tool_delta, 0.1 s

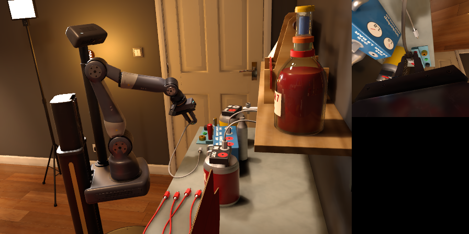R 39 545 1458, 40 88 26, -89 31 33, 19. Base. Camera 733, -3 34 94, 100 8 0

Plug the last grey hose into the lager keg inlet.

R466485463512510484481
